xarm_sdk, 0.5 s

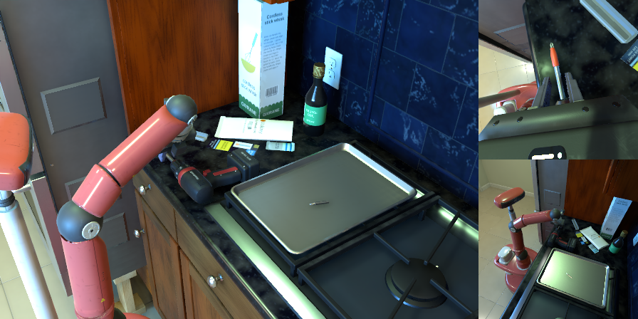R 371 190 953, -1 49 -87, 100 1 0, 29. Camera -79 -892 1770, 43 68 -59, 84 -54 -1
arm.set_servo_cartesian([370.6, 189.9, 953.2, -179.8, -29.1, 90.6])
arm.set_gripper_position(221)

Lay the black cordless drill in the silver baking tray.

arm.set_servo_cartesian([375.5, 165.8, 978.1, -180.3, -27.8, 85.1])
